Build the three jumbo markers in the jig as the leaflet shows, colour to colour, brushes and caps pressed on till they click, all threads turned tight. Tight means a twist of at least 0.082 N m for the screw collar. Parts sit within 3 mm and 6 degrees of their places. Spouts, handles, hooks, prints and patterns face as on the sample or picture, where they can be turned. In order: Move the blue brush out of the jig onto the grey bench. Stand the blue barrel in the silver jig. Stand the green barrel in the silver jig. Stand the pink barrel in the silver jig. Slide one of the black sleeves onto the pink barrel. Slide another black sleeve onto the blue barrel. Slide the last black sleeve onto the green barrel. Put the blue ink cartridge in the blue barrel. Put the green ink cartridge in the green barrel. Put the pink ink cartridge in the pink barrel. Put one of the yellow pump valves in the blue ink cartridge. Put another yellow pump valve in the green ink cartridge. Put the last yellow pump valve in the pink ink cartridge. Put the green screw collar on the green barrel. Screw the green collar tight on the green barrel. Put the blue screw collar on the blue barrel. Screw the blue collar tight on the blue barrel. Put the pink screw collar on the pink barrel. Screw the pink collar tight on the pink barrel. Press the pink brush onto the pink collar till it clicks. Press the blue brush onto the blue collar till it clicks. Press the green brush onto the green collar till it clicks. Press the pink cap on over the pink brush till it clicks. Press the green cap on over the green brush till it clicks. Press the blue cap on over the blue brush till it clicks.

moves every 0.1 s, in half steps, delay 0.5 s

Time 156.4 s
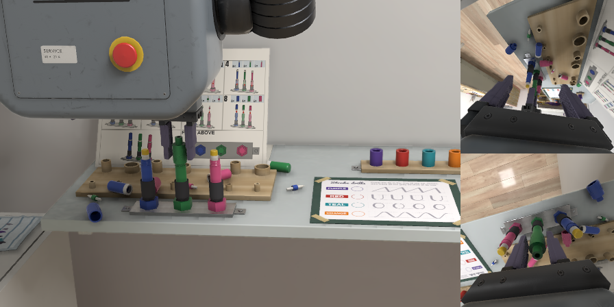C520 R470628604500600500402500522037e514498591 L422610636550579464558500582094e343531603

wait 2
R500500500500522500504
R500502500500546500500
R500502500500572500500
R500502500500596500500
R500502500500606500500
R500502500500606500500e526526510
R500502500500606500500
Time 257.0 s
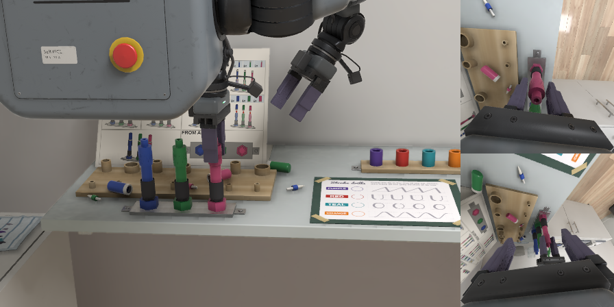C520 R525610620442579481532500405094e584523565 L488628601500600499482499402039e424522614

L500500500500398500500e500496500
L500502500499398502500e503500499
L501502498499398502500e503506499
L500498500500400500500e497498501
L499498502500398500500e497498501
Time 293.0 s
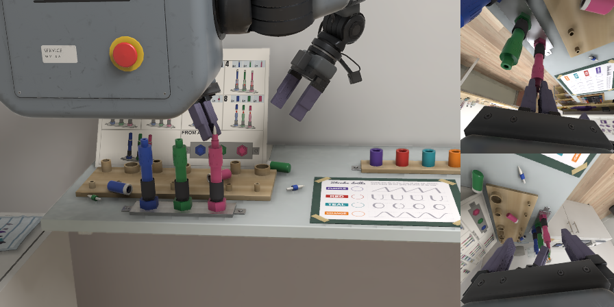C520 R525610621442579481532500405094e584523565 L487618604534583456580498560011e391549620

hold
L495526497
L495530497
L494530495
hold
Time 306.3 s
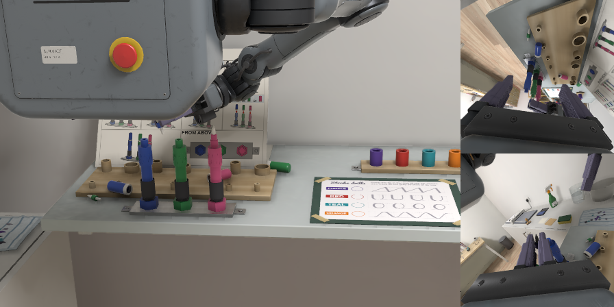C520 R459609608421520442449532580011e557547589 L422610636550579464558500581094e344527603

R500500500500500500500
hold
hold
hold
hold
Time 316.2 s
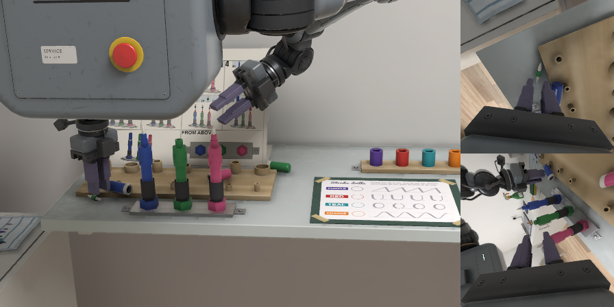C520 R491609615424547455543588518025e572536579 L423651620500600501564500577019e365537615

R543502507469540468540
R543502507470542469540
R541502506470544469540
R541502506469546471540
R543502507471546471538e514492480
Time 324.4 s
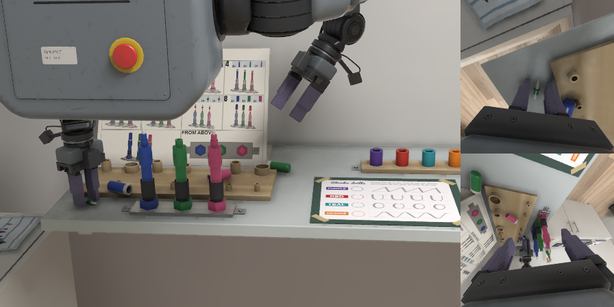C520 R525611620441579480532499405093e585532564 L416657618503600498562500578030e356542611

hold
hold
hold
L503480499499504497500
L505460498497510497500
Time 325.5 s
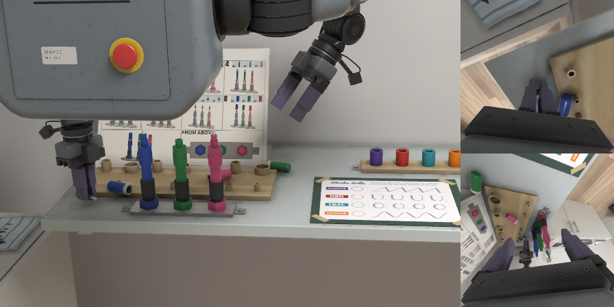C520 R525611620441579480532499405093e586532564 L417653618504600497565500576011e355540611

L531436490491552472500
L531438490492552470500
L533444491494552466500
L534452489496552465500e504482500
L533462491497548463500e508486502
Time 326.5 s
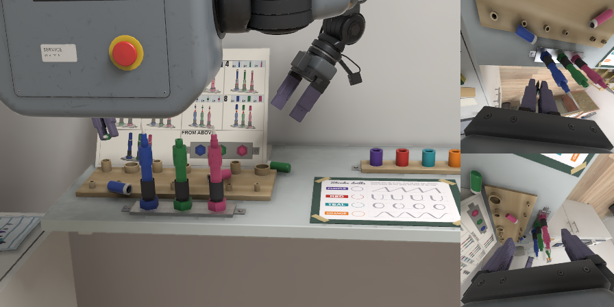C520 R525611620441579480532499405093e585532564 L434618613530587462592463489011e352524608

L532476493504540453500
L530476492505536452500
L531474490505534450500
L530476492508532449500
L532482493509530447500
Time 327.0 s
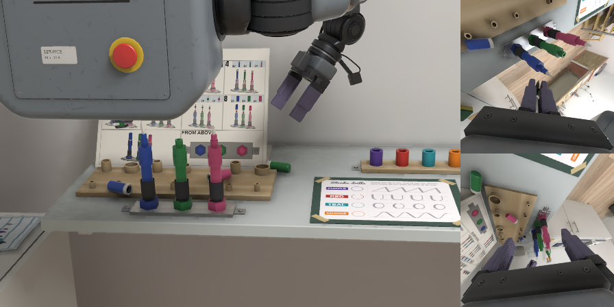C520 R525611620441579480532499405093e585532564 L443610610541574446559433454011e355524610

L530488492509528447500
L530498492510526445500
L532508493510524445500
L530514492511520443500
L529516494511518441500
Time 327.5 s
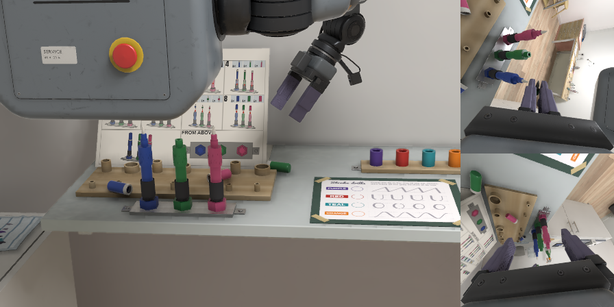C520 R525611620441579480532499405093e586532564 L452603608550555433503422438011e358527612

L529516494513516442500
L529516494513512442500
L529516494513510442500
L528516493512508444500
L522512495509504456500
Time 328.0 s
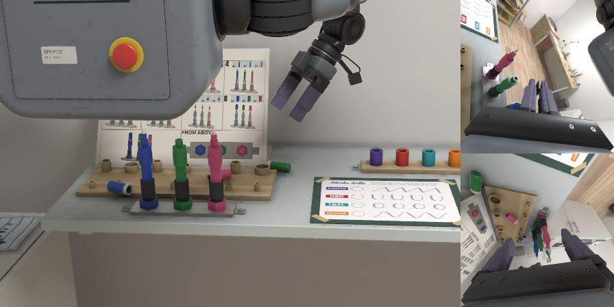C520 R525611620442579480532499405093e585532564 L461603606556533424449442437011e363535614

L514508498507502470500
L507504499502500486500
L502502501500500496500
hold
L500500500
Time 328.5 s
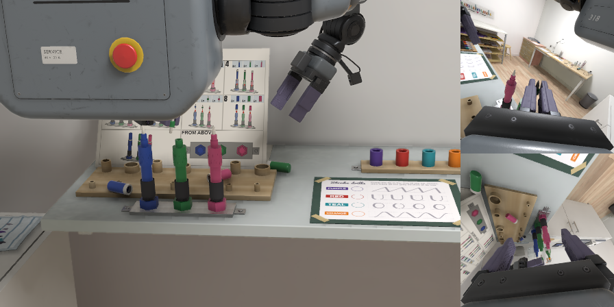C520 R525611620441579480532499405093e585532564 L468607604559513420422483440011e370549616

hold
hold
hold
hold
hold
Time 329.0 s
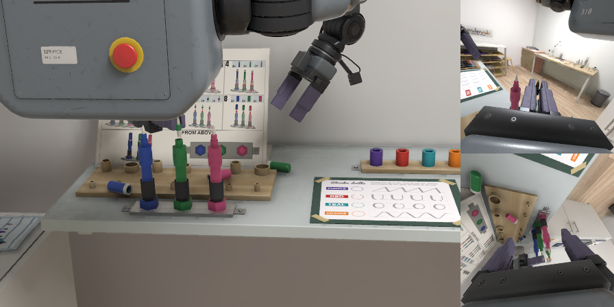C520 R525611620441579480532499405093e586532564 L471609604559504420420501441011e372554615

L500506500
L499512502499500497500
L500514500
L500514500
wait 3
L500508500
L500518500
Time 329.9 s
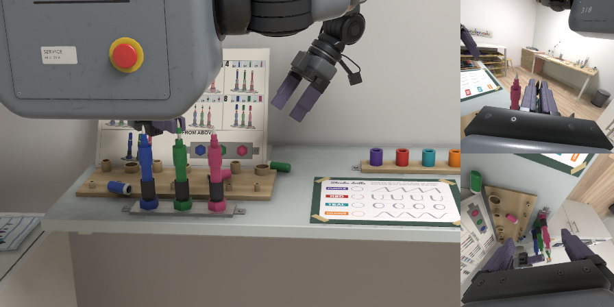C520 R525611620441579480532499405093e585532564 L471611604559503420419501441011e373555615

L499520497501500503500
L499520497505498504500
L497526497506498505500
L495530496
L497528497504498506500
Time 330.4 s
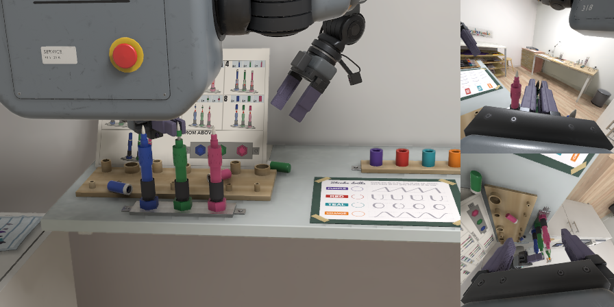C520 R525611620441579480532499405093e585532564 L471612604559503420420501441011e373556615

hold
hold
L496530494
hold
L498532495
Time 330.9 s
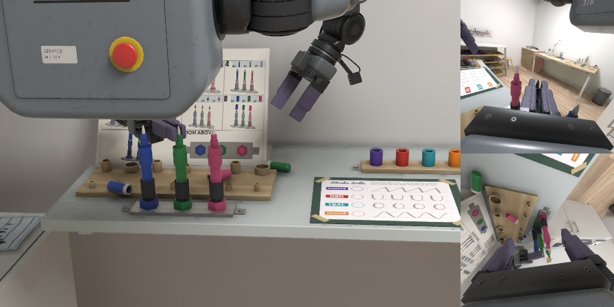C520 R525611621441579480532500405093e585532564 L470615604559504419419503441011e374557615

hold
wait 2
L497524497506498507500
L497516497504498506500
L499508497500498504500
L500502500499498502516
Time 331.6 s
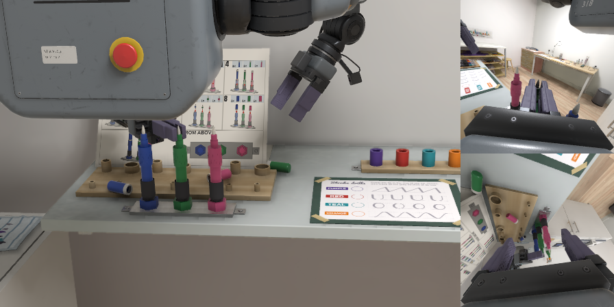C520 R525611621441579480532500405093e585532564 L471615604559503419419503441011e374558615

L502500501
hold
L500500500
hold
hold
hold
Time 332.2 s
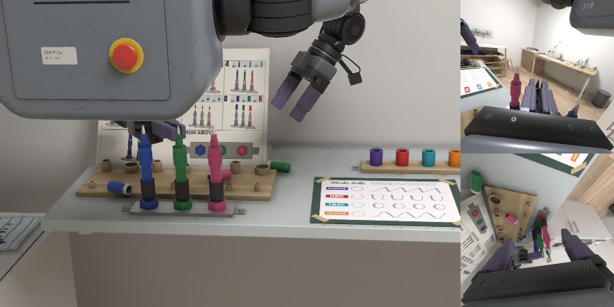C520 R525611620441579480532499405093e586532564 L470615604560502420420501440011e374558615

hold
L501492498
L504486495499500502500
L504482495
L503484495
L502490496
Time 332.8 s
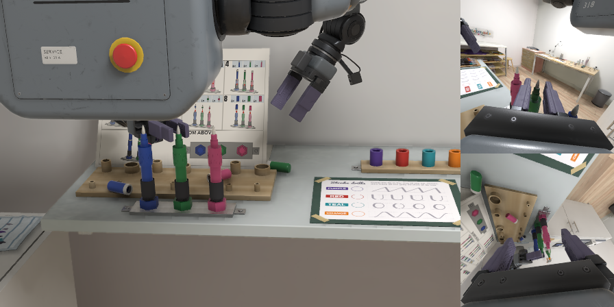C520 R525611620441579480532499405093e586532564 L470615604560503420420501440027e374557615

hold
hold
L500502500500500500482
hold
L500500500
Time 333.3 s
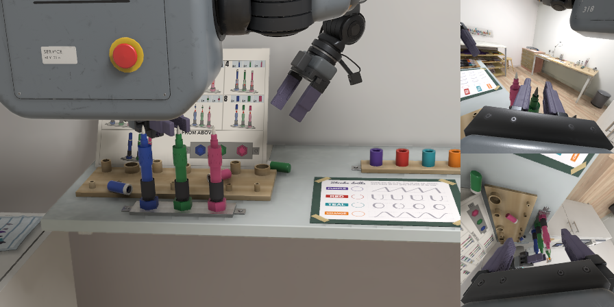C520 R525611620441579480532499405093e585532564 L471611602560504420420500440027e372555615

hold
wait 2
L500502500
L500508500502500501500
L499512497
L499516497503500503500
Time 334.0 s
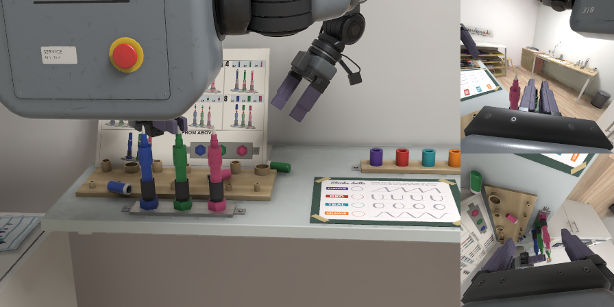C520 R525611620441579480532499405093e585532564 L471611602560504420420500440009e372555615

L499520497
L497526497502500505500
L496530494504500506500
L494532495503498508497
L494532495501498507500
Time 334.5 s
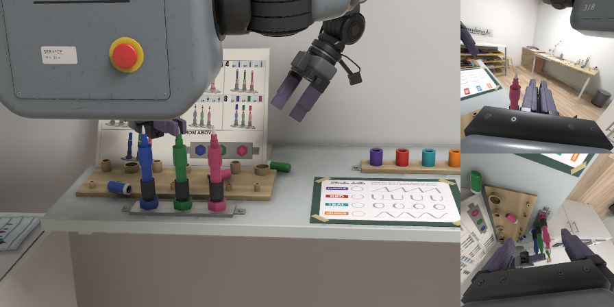C520 R525611620441579480532499405093e585532564 L471612602560504420420501440009e373555615

hold
L497532492502498510508
L496532494502498510490
hold
hold
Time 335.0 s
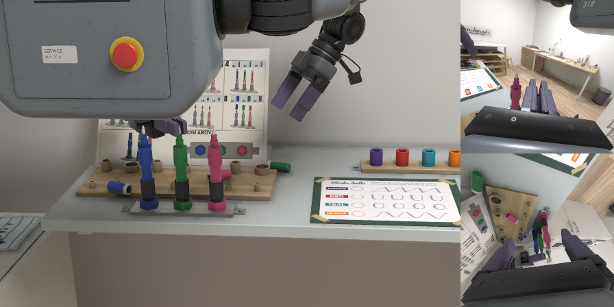C520 R525611621441579480532500405093e585532564 L471612603559505420419503441009e373555616

L496522494
L497512497499498506500
L498502499
L501502498501500503503
L500502500501500503500
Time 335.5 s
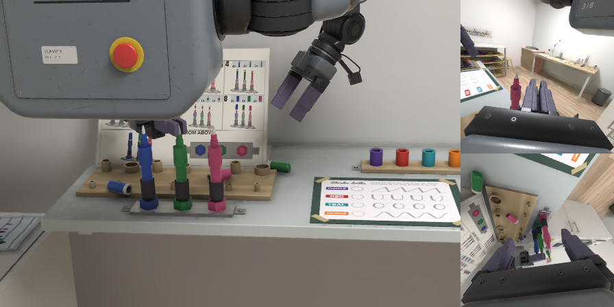C520 R525611621441579480532500405093e585532564 L471612603559504419419503441008e373556616

hold
hold
R500500500 L500500500500500500519
hold
hold
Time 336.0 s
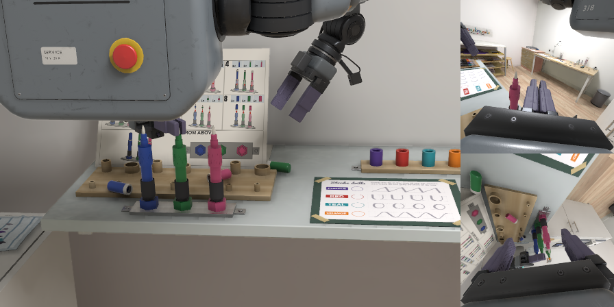C520 R525611620441579480532499405093e586532564 L471612602559504420420501441006e373556615

hold
hold
L500496500
L500494500
L500496500
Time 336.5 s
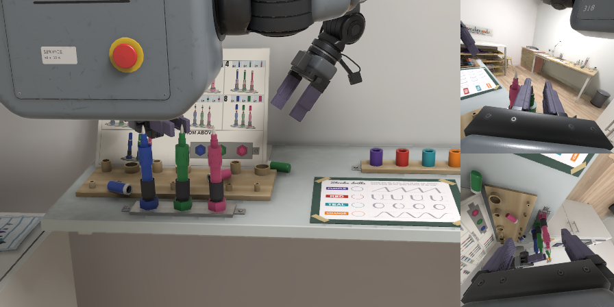C520 R525610620441579480532499405093e586532564 L471612602559504420420500440026e373555615

hold
hold
hold
hold
R489512506502498496460 L489492515
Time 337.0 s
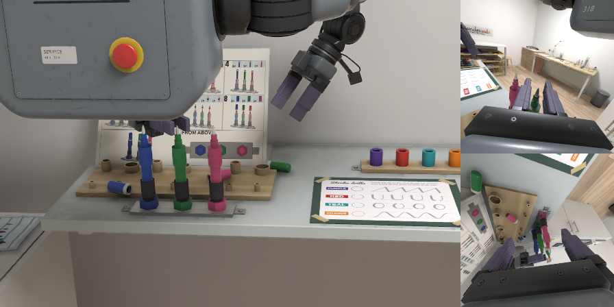C520 R525610620441579480532499405093e585532564 L471611602559504420420500440026e372555615

R474528514505494494460 L478484529498500504500
R454544523508490488460 L464484541493498521500
R443558529509486484500 L459486541484494539500
R436564534510484483462 L462492531479492550500
R434566534510484483500 L469500519477492555500
R435566532510484483500 L475504515477490555500
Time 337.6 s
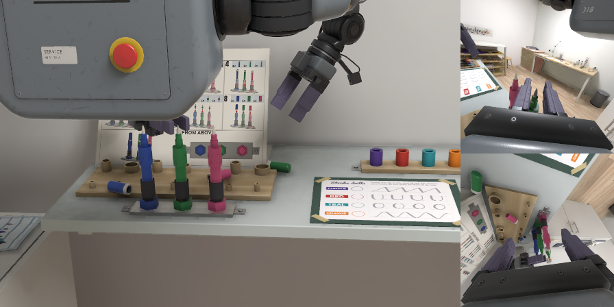C520 R525611620442579480532499405093e585532565 L471610603559504420420500441026e372554615

R437564533510484483500 L475504515477486555500
R437564533508484482500 L474504514477484555500
R439560532508484484500 L471502515478484554500
R452546524506488487500 L473502516478482554500
R467530518504492491500 L474504514478480554500
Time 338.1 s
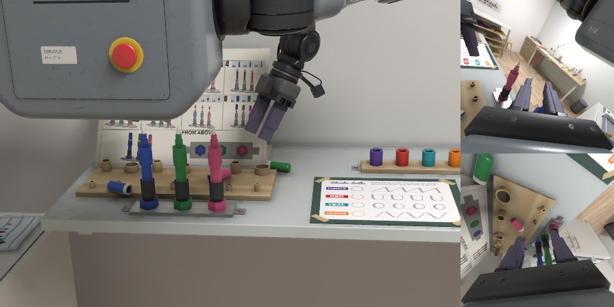C520 R509627629457588480545502411053e570537580 L461607612560515422430462439026e367546615

R487516509503496495500 L475502515478478552500
L473502516478476552500
L475504517477474549500
L473504516477472549500
L473502516477470549500
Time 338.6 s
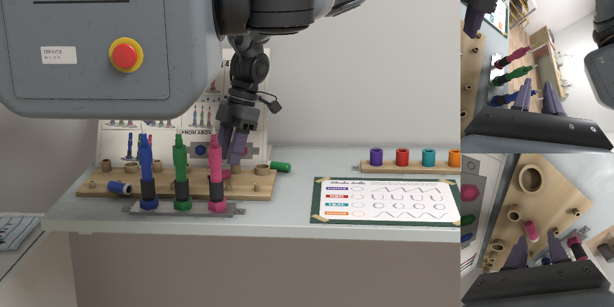C520 R492643637473595481558500418041e547544594 L453608617561530426472421445026e363540614

L473502516478468547500
L473504516478468547500
L473502516479466545500
L472502518479464545500
L473502516478462543540
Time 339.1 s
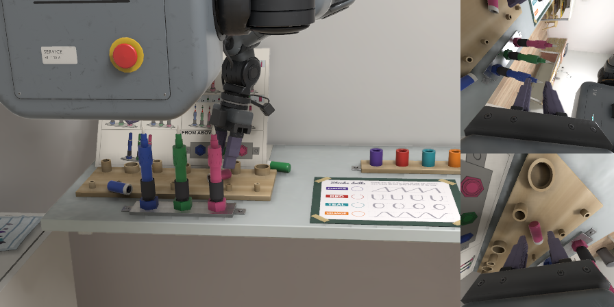C520 R490646638476595482559499419041e543544595 L446609621560542432520410462026e358536612

L475502517479460541540
L473502516479460541540
L472502518480458539540
L472502518480456539540
L473502516481454537540
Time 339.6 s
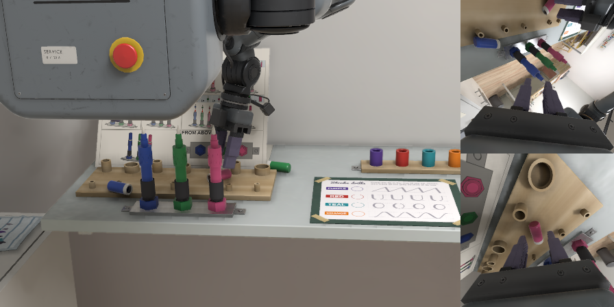C520 R490645638476595482559500419041e543544595 L438609626557557442570429499026e353534610

L473502516481454536540
L472502518482452534531
L475502517483454532500
L479502512486462525500
L485500509491474516500
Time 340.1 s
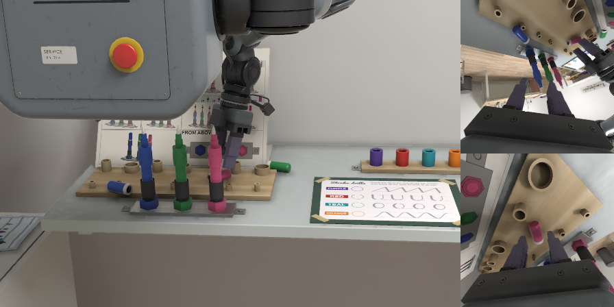C520 R490645638476595482559500419041e543544595 L430610631555568452583464542049e348535606

L491500505494486508500
hold
hold
hold
hold
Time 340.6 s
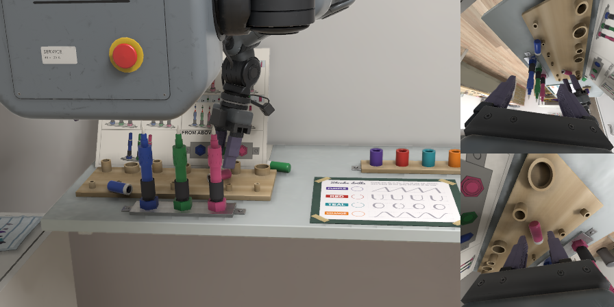C520 R490645638476595482559500419041e543544595 L423610635551578463563496578092e343535603

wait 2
R500516500500498500500
R499530502502498501500
R499534502
R500532500
R500520500e492504503
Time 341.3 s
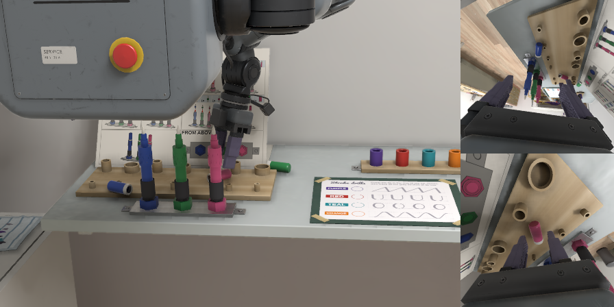C520 R490645638476595482559500419041e543544595 L422610636550579464558500582094e342535603

Le500494500
hold
R500500500500500500473
hold
hold
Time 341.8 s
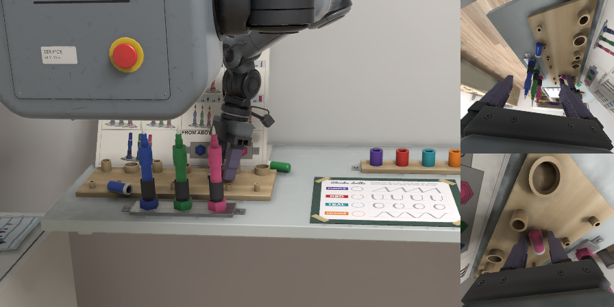C520 R490653638476595482560500420041e541549595 L422610636550579464558500582094e343535603

hold
hold
hold
hold
hold
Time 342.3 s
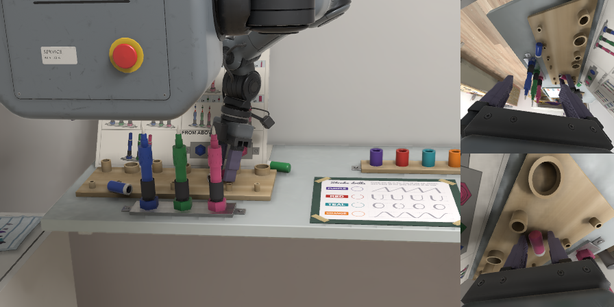C520 R490653638476595482560500420041e540548595 L422610636550579464558500582094e343534603

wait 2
R501482498502498501500
R500462496504492506500
R499448488510476516500
R496442476520462524500
R495442472524456529500
R497444472526454530500
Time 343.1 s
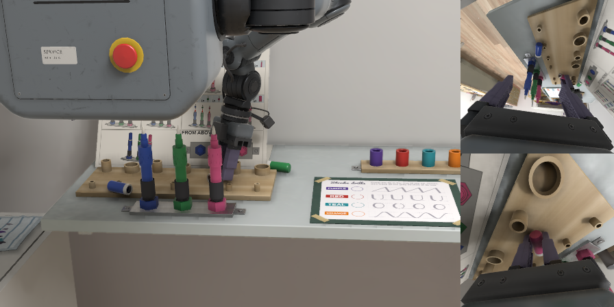C520 R490653638476595482560500420023e540548595 L422610636550579464558500582094e343534603

R495446472526456530500 L500500500
R495446472529456529500
R495446473531456528500
R496448474534458527500
R497452472537460526500
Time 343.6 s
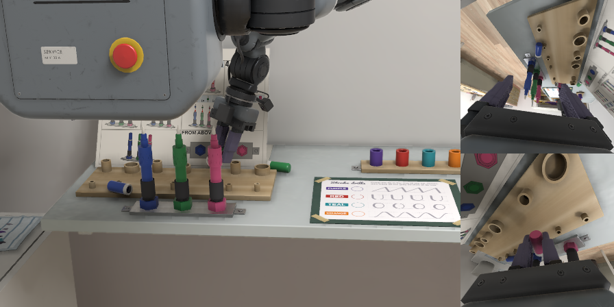C520 R489639634464593488577522440023e556540590 L422610636550579464558500582094e343534603

R498452471537462524500
R495452472539464525500
R495452473542464524500e540490452
R497452472545464523500
R497452472545466523500
